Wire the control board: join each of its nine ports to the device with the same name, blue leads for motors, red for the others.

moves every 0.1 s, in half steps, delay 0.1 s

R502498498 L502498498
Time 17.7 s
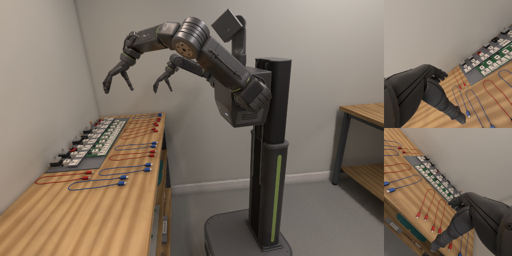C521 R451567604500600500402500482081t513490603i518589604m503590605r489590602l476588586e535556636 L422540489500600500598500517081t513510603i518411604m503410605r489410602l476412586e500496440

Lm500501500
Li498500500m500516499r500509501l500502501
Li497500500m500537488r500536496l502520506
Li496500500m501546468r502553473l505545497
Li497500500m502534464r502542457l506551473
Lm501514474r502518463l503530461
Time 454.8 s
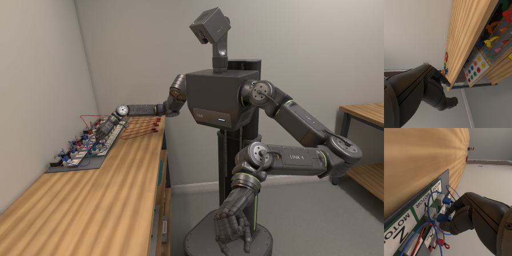C521 R366615534423564494508500400006t513527604i513554605m506537556r492535550l482534545e464592589 L516596337516571431591515537017t513481604i513440605m505463562r492466556l482467550e600582400

hold
R502504502500498502500
R502502502500492502500
R502502502500486500500
R502502500500494500500e495492503
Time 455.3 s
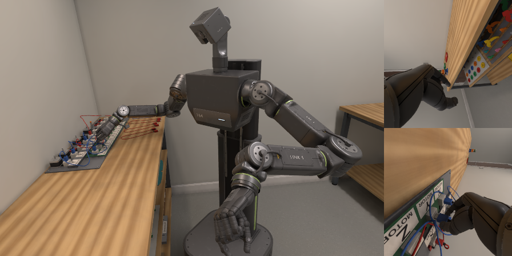C521 R367615534423563492510500401006t513527604i513554605m505537557r492535551l482534546e464592588 L516596337516571431591515537017t513481604i513440605m505463562r492466556l482467550e600582400

R502502500500506500500
R502502498500518500500
R502500498500520500500
R502500500500510500500
R502500502500498500500
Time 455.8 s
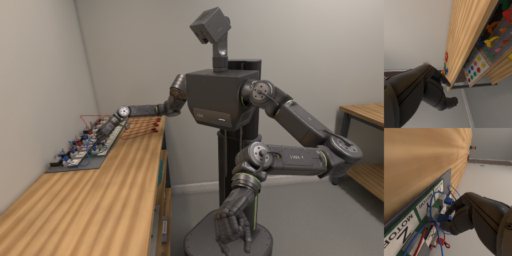C521 R367616534422563497504501400006t513527604i513554605m505537557r492535551l482534546e465592589 L516596337516571431591515537017t513481604i513440605m505463562r492466556l482467550e600582400

hold
R500500502500494500500
hold
hold
hold
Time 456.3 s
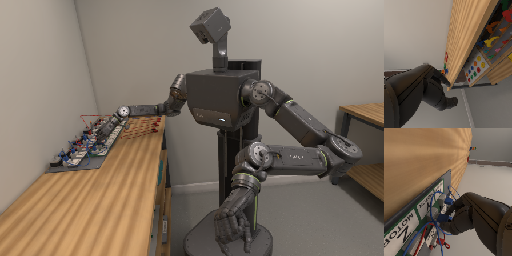C521 R367616534423563495507501400006t513527604i513554605m505537557r492535551l482534546e464591589 L516596337516571431591515537017t513481604i513440605m505463562r492466556l482467550e600582400

R502498502496498499500
R500496502494498497500t501505499i500494499
Rt501504499i500496499r500500499
R500496500496498497500
R502498500498494500500
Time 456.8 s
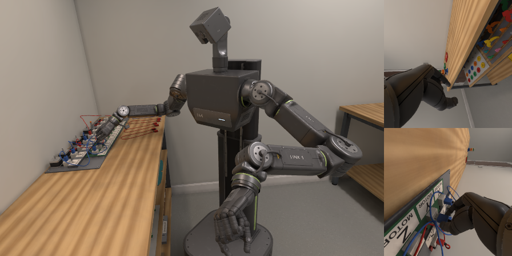C521 R366616534424564493508498400006t513527604i513554605m505537557r492535550l482534546e464591589 L516596337516571431591515537017t513481604i513440605m505463562r492466556l482467550e600582400

R502500500500490500500
R502500500500496500500e495494503
R502502500500504500500
R502502500500514500500
R502502498500516500500
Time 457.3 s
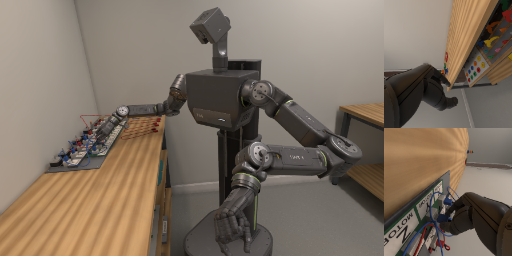C521 R366616534424564491510498401006t512527604i513554605m505537557r492535550l482534546e463591589 L516596337516571431591515537017t513481604i513440605m505463562r492466556l482467550e600582400

R502502500500508500500
R502502500500498500500t502506499i501495499
R500502502500494500500t503507499i501493499m500500499l500500499
Rt503508498r500501499
Rt503508498i501491498m500500498r500501498l500501498
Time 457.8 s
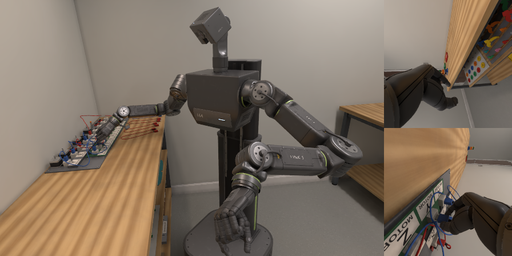C521 R367616534424564494507498400006t512527604i513554605m505537556r492535550l482534545e464591590 L516596337516571431591515537017t513481604i513440605m505463562r492466556l482467550e600582400

Rt503509497i502490497m500500498
Rm500500498r500501498
Rm500501498l500500499
R502502502498500500500t503518494i502482493m500501500
R502502502496500501500t505529487i505472486r500500501
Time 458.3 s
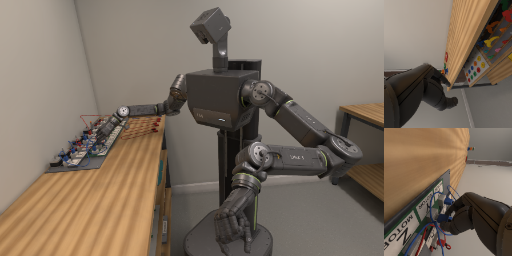C521 R367616534424564493507498400005t512528604i513553605m505538553r492536547l482535543e464591590 L517596337516571431591515537017t513481604i513440605m505463562r492466556l482467550e600582400

R502502502494502501500t506532483i507469483r499500500
R500504502492504501500m500500499
R500506502492506499500r500500499
R500506502492508499500t506531484
R500508502492508499500
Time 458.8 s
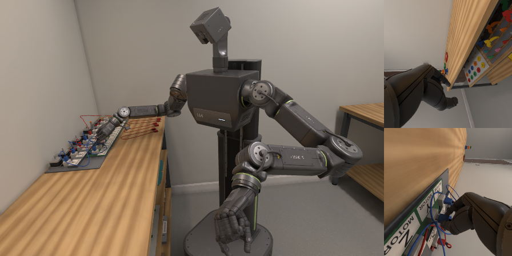C521 R367616534423564492505494400004t512529604i513553605m505538553r491536547l482535543e465592589 L517596337516571431591515537017t513481604i513440605m505463562r492466556l482467550e600582400

R500508502492508499500
hold
hold
hold
R498506502501502494500
R496506501504502490500e485482508
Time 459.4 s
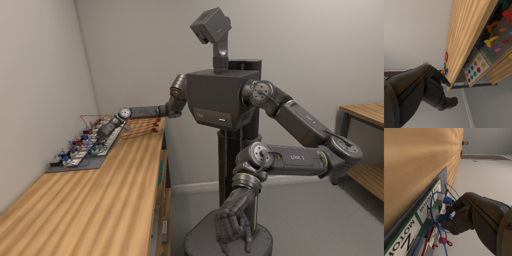C521 R367617534423564493501490401004t511529604i513553605m505538553r492536547l482535543e466594588 L517596337516571431591515537017t513481604i513440605m505463562r492466556l482467550e600582400

R496508501504504490500
R496510501
R498512502499504496500t509531484
R497514504
R497514504496504497500
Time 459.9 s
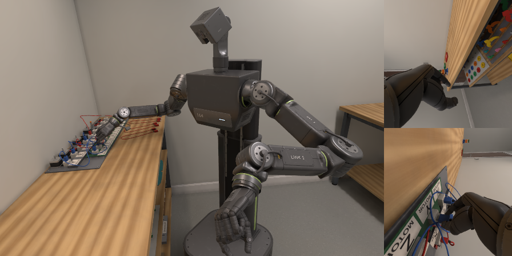C521 R366617534426567495499491400004t510529604i513553605m505538553r492536547l482535543e464591589 L517596337516571431591515537017t513481604i513440605m505463562r492466556l482467550e600582400

R497516504
R497516504496504497500
R497518504496504497500
R497520504
Rt511531484
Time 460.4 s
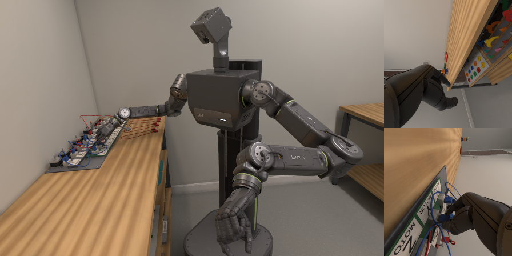C521 R367617534426567495496489401004t510529603i513553605m505538553r492536547l482535543e465592589 L517596337516571431591515537017t513481604i513440605m505463562r492466556l482467550e600582400

R495516503
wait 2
R495510503
R495506503
R497502504
R497500504t512531484
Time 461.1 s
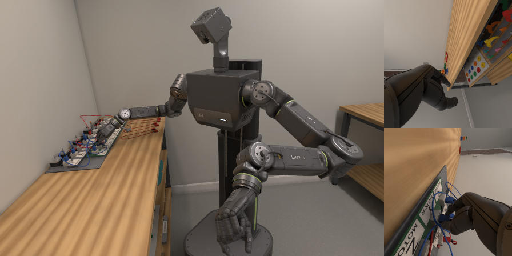C521 R367618534426567495496488401004t510529604i513553605m505538553r492536547l482535543e465593589 L517596337516571431591515537017t513481604i513440605m505463562r492466556l482467550e600582400

R497498504
R497496504
hold
R500496502
hold
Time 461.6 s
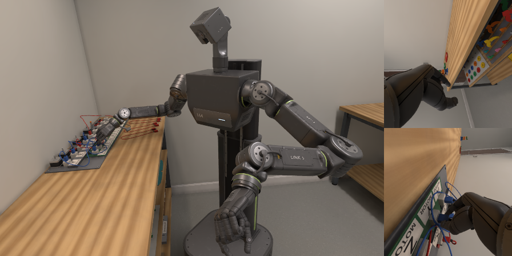C521 R366618534427568495496488401004t512529604i513553605m505538553r492536547l482535543e465592589 L517596337516571431591515537017t513481604i513440605m505463562r492466556l482467550e600582400

hold
hold
Rt507524489i504476489 L481498529510504500500t500498501i500502500
Rt502509497i501491497 L460498558520510499500t500496500i500505499
Rt500499500i499500500 L439498587533514499500t501487497i501514496m500500498r500500498l500500499
R504494503t500499500i499501500 L428496604539518498500t500499500i499500500m500500501r499500500l500500501e445506477
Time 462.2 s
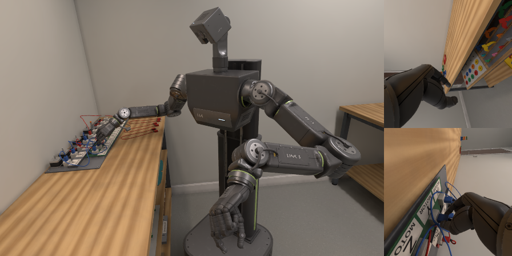C521 R366618534427568495496488401005t513528604i514554605m505538553r492536547l482535543e465592589 L513596342515575436592513536012t513478604i513444605m506463562r492466556l482467550e598582399

R522478504t501498500i500501500 L420496612543518497500m500500501r500500501l500500501e442490468
R542460503t500498500i500501500 L418496616545520497500r500500501e441472462
R562440492t500493500i500505500m500500501r500499501l500500501 L420496616545520497500t500503500e440460460
R571428477t500493500i500506500m500499505r500500503l500499503 L420498616545520499500i500499500e438456461
R572422459i500503500m500498506r500499503 L420498616545518499500e435454463
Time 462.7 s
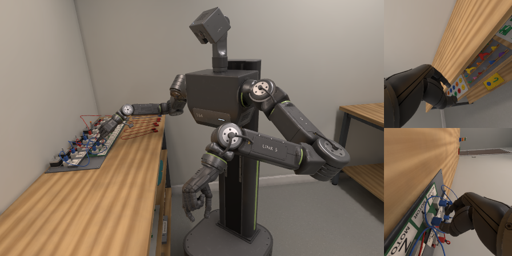C521 R374610533427568495495488401015t513521604i513560605m505537554r492536548l481534544e471590592 L495596367509591460597501525013t513479604i512443605m506463563r492466556l482467551e585579392

R569422449i500499500m500499506r500497504l501499504 L418498616545518497500e429454466
R561430449i500499500m500500505r500498503l501499503 L418498616545518497500e426454469
R550442458r500499503l501499503 L418498616545520497500e421454475
R533462473 L418498616547520500500e422452479
R518478487r500500502 L418498614547518500500e422450483
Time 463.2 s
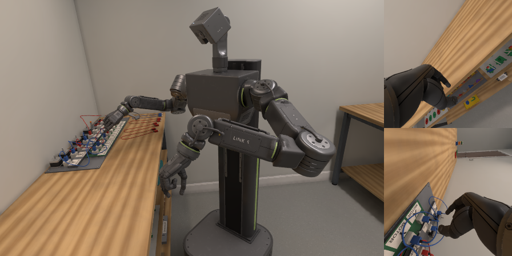C521 R385597524427568496495488401017t513519604i513560605m505536562r492533553l482533549e472589593 L478597391507599488599494511014t513479604i513442605m506463563r492466556l482467551e570570386

Rl500500501 L418500614547518500500e416460490
L416500614545518499500
Rr500501501 L416500616545518499500
L416500616545518499500
L416502616547518500500
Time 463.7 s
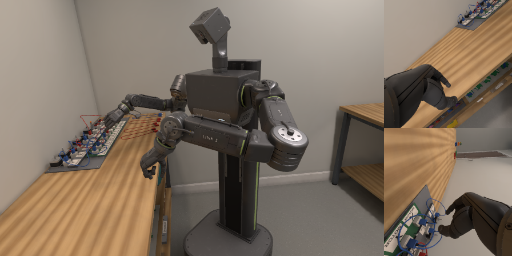C521 R386596523427568495495488401017t513519604i513560605m505536562r492534555l482533550e472589593 L463597412509599514600491498014t513479604i513442605m506463563r492466556l482467551e556566385

L416502616547518500500
L416502616545518499500
L416502616545518499500
L418502616545518499500e401532559
L418502614545518499500e404530567
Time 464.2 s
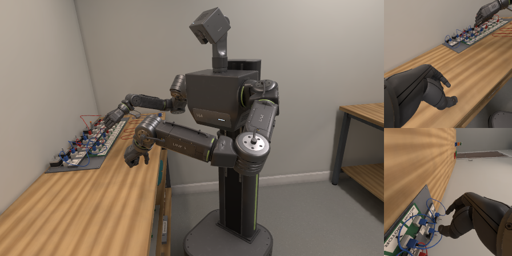C521 R386596523427568495495488401017t513519604i513560605m505536562r492534555l482533550e472589593 L445597439515588545598493481014t513479604i513442605m506463563r492466556l482467551e531574395

L423502609540516501500e409528570
L429504600538514500500e417526573
L441504584532512501500
L452502567526510500500
L471500542516506501500
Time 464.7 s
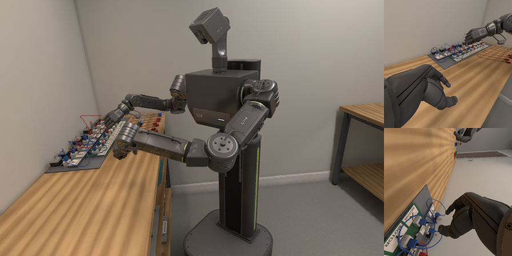C521 R386596524427568495495488401017t513519604i513560605m505536562r492534555l482533550e472589593 L432597457521575563595498470014t513479604i513442605m506463563r492466556l482467551e518578406

L486500522
hold
hold
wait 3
R502498498
L502498498
